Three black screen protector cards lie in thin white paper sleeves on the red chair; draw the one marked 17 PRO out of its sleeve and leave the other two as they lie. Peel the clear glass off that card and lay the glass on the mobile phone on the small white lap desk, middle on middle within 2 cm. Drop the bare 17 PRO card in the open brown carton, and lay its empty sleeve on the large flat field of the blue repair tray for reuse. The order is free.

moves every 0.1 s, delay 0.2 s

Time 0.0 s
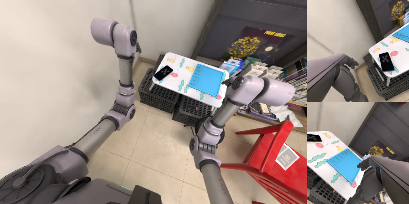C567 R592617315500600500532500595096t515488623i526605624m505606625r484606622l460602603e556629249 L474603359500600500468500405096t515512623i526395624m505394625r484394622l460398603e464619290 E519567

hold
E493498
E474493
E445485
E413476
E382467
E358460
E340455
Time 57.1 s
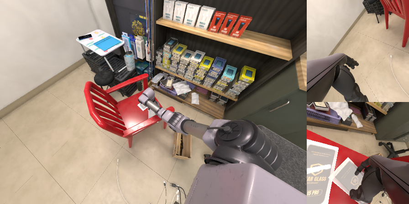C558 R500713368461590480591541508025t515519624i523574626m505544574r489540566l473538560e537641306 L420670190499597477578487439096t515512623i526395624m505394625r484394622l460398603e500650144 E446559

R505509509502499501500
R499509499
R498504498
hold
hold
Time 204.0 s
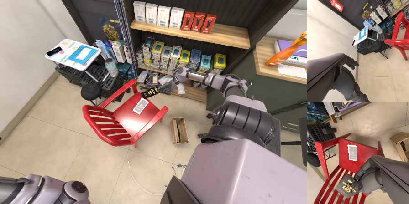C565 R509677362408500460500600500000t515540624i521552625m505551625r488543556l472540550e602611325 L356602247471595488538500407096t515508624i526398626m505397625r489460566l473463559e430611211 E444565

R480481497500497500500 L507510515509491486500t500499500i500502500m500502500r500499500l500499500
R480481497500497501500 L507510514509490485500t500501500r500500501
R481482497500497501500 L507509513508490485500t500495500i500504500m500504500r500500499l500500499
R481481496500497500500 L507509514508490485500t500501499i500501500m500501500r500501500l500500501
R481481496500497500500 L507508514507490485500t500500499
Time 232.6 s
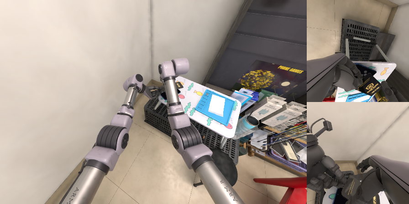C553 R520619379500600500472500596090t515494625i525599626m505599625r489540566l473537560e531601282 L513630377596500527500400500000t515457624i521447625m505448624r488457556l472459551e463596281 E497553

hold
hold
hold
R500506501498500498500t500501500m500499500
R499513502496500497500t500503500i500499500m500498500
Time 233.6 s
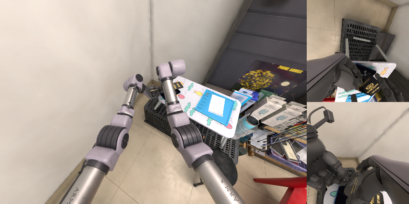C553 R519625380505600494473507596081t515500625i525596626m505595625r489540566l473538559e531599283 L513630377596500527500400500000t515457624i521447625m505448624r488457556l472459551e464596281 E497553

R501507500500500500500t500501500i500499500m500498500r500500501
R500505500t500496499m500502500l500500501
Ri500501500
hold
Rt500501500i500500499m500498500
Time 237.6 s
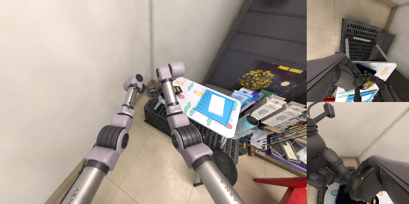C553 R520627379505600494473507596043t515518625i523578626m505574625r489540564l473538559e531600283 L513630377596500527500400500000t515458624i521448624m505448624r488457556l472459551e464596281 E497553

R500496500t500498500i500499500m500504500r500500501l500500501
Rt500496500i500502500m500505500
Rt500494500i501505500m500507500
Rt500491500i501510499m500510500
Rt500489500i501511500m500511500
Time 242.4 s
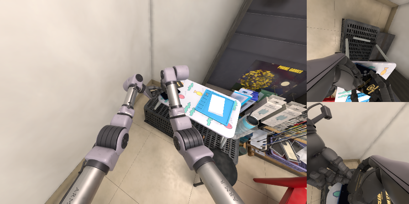C553 R520630379494600495474503596062t515509624i524587625m505585625r489540559l473538554e534605282 L513630377596500527500400500000t515458624i521448625m505448625r488457556l472459551e463596281 E497553

B495492490
Rm500499500r500501499l500501499 B488480476
B482471465
B481469464
B487478475
hold
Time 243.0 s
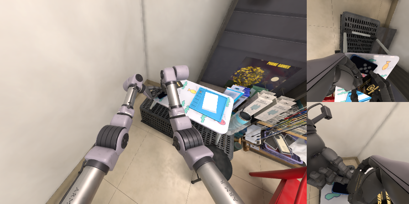C553 R520630379494600495474503596062t515509624i524587625m505585625r488541557l472539553e537605280 L512630377596500527500400500000t515458624i521448625m505448625r488457556l472459551e467596280 E497553

hold
hold
hold
hold
hold
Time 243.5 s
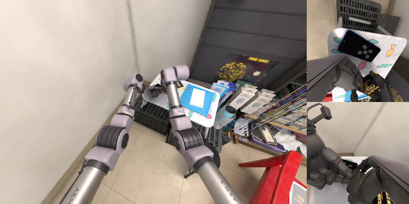C553 R519629379494600496474503596062t515509624i524587625m505585625r488542557l472540553e535605281 L512630378596500527500400500000t515458624i521448625m505448625r488457556l472459551e465596280 E497553

hold
hold
hold
hold
hold
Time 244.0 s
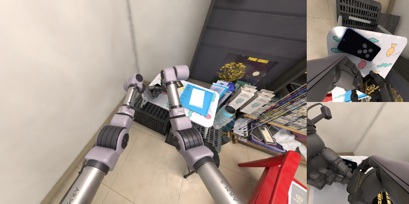C553 R520630379494600495474503596062t515509624i524587625m505585625r488542557l472540553e534605282 L512630377596500527500400500000t515458624i521448625m505448625r488457556l472459551e464596280 E497553

hold
hold
hold
Rt501503500i500498500
Rt500499500i500501500m500501500 L500500500
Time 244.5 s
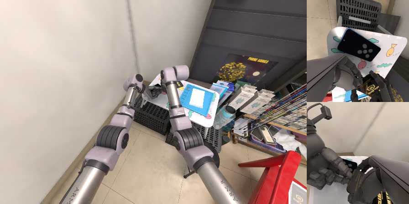C553 R520630379494600495474503596062t515509624i524587625m505585625r488542557l472540553e534605282 L513630377596500527500400500000t515458624i521448625m505448625r488457556l472459551e464596281 E497553

hold
R500500500i500501500
Rt500499500i500501500m500501500
Ri500502500m500502500
Rt500494500i500505500m500506500r500500501l500500501
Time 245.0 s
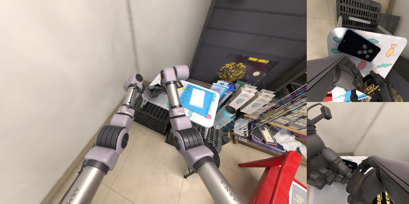C553 R520630379494600495474503596065t515507624i524589625m505586625r488542557l472540553e534605282 L512630377596500527500400500000t515458624i521448625m505448625r488457556l472459551e463596281 E497553

Rt500492500i501507500m500508500r500499504l500499503
Ri500504500r500499506l500499504
Ri500501500r500499506l500499504
Ri500499500l500499504
Rr500500502
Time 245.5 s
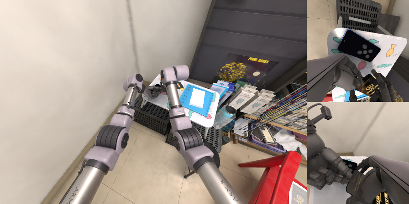C553 R520630379494600495474503596081t515499624i525595625m505594625r489540563l473538557e534605282 L512630377596500527500400500000t515458624i521447625m505448625r488457556l472459551e463596281 E497553

R501491500501500500500r500500501
R501478500503500501500r500500501
R501471502505500501500
R500475504506499501500t500501500i500499500 Lt505477489
R498484507507499501500t500504500i500496500m500496500 L498500500500499501500
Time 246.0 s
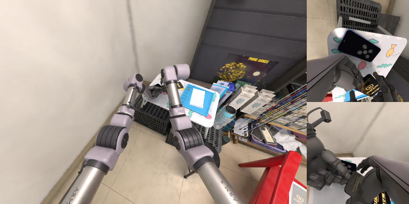C553 R520623380493600499474499596081t515499624i525595625m505595625r489540566l473538559e534604282 L512630377596500527500400500000t515458624i521447625m505448625r488457556l472459551e463596281 E497553

R496492509508499501500t500506500i499494500m500495500 L495499500499497502500
R495498509508500501500t500505500i499494500m500492500 L491499500499496503500
R494499510508500502500t500505500i499494500m500495500 L488498500499495504500
R494501511508500502500t500507500i499495500m500495500 L486498500498495505500
R494501510508499502500t500505500i499494500m500495500 L486497500498494505500t503478490
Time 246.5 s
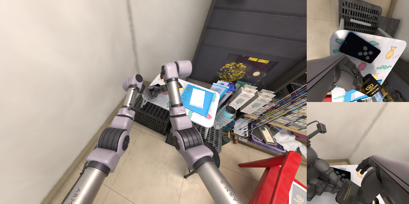C553 R519618384492599511473487595068t515504624i524588625m505588625r489540566l473538559e533604282 L510630378595503531503400501000t516457624i521447625m505448624r488457556l472459551e464601279 E497553

R495502510509499501500t500506500i499495500m500492500 L485497501498493506500
R495503510509499501500t500505500i499495500m500495500 L484498500498493506500
R495506509508500502500t500507500i500495500m500495500 L484497500498493506500
R495507509508500502500t500509500i500495500m500495500 L483498500498493506500
R496508509508500501500t500510500i499493500m500492500 L484498500498493507500
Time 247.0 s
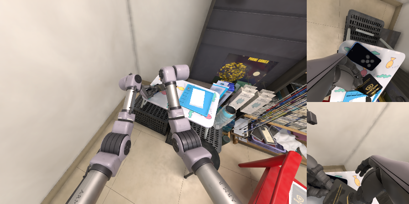C553 R516619390489596525472473592051t515513624i523579625m505579625r489540566l473538559e532607280 L502629378590514541513401506000t515457624i521447625m505448624r488457556l472459551e465606276 E497553

R496510509508499501500t500503500m500495500 L483497501498493507500
R496511508507499502500t500503500i500495500m500495500 L484497501498493506500
R497511508507500502500t500504500i500495500m500495500 L485498501498493506500
R497509508508500501500t500507500i500495500m500495500 L486498500498493505500
R497511508508499501500t500504500i500495500m500495500 L487498500498494505500
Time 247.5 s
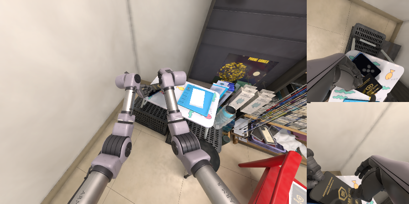C553 R513623395486592537472460587033t515522624i523571625m505570625r489540566l473538559e532611278 L493628379582525551523403511000t515457624i521447625m505448624r488457556l472459551e465608276 E497553

R496510508508499501500t500506500i500495500m500495500 L488499500498495505500
R496510508508500502500i500495500m500495500 L490498501499496504500
R497507506506500501500t500504500i500495500m500495500 L494498501499497502500
R499504503t500504500i500495500m500495500
Rt500502500i500499500m500499500
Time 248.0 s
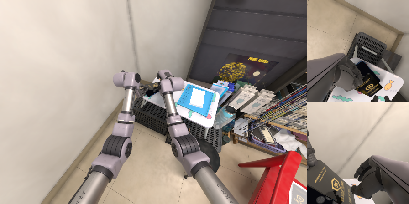C553 R511628399483586549473448581017t515531624i522563625m505562625r489540566l473538559e533613277 L487628379574533558529406517000t515457624i521447625m505448624r488457556l472459551e465608276 E497553

Rt501507498i500497499m500497499r500500498l500500499
Rt500502500i500499500m500499500r500500501l500500501
R500502500t500503499i500498499m500498499r500499500l500500499 L500500500499499504500
R500505501t499498500i500500501m500501500r500500501l500500501 L501500499497498509500
R500508501t500499500 L502499500496497510500
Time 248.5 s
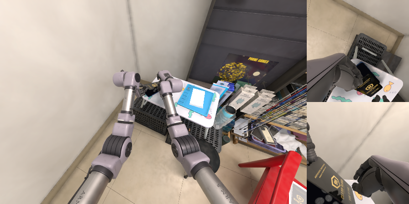C553 R511629400484585550473447580007t515536624i521559625m505558625r489540566l473538559e533613277 L486628379574534558530406517000t515457624i521447625m505448624r488457556l472459551e466607276 E497553

R500508502t500499501m500501501 L502500500496498508500
R500508502 L500502500497499505500
R499507502i500500499 L500503500
R499508501 L500503500
R500508501 L500503500
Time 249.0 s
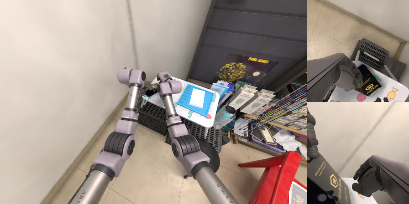C553 R511632400484585550473447580008t515535624i521559626m505559626r489540566l473538560e533613277 L486628379567547558541412524000t515457624i521447625m505448624r488457556l472459551e469602277 E497553

R500508501 L500502500
R500507502
R500505502
L500500500
hold
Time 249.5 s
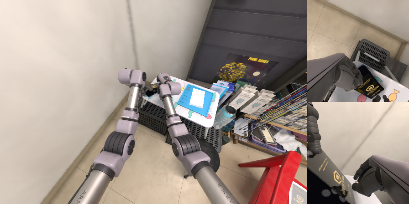C553 R511636401484585550473447580008t515535624i521559625m505559626r489540566l473538560e533612278 L486629379567547558541412524000t515457624i521447625m505448624r488457556l472459551e469603277 E497553

hold
R500501499 L500500499
L499500499
R500501498 L498500498
L497500498
R500501498
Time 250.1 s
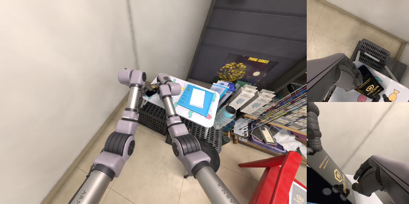C553 R511637401484585550473447580008t515535624i521559625m505559626r489540566l473538560e533613278 L486629378567547558541412524000t515457624i521447625m505448624r488457556l472459551e469603277 E497553

R500501499 L498500499
R500502499
R500501499
R500501499
hold
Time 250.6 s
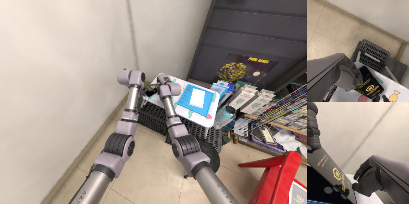C553 R511637400484585550473447580008t515535624i521559625m505559626r489540566l473538560e533614277 L485629378567547558541412524000t515457624i521447625m505448624r488457556l472459551e468604276 E497553

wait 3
R500501500
R500502500
R500502500
R500502500
R500502500
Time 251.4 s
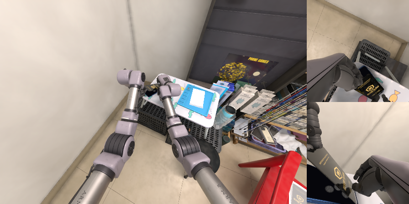C553 R511638400484585550473447580008t515535624i521559625m505559626r489540566l473538560e533614277 L485629378567547558541412524000t515457624i521447625m505448624r488457556l472459551e468604276 E497553

R500502500
R500502500t500499500
R500503500
R500500500
Rt500497501
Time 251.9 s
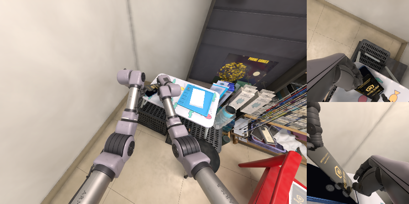C553 R511639400484585550473447580006t515538624i521559625m505559626r489540566l473538560e533614277 L485629378567547558541412524000t515457624i521447625m505448624r488457556l472459551e468604276 E497553

Rt500496501
hold
Rt500496501
hold
Lt502482493i499511495m500507496
Lt501487495i499509496m500505497
Lt501491497i500507497m500503498
L500501500501500498500t501493498i500505498m500502499
L500501500503500496500t501494498i500504498m500502499
R499501499 L500502499505501494500t501495498
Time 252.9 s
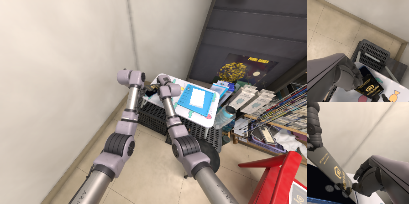C553 R511638400484585550473447580008t515536624i521559625m505559626r489540566l473538560e533614277 L485629378567546558540411523000t515458624i521447625m505447624r488457556l472459551e468605276 E497553

L500502499506501493500i500503499m500501500
L499502500507501492500t501496499r500501501l500501501
L500502500507501491500r500501502
Rt501496501 L500503500507501490500t500496499r500501502l500501502
L501503500508501490500t500496499i500503499r500501502
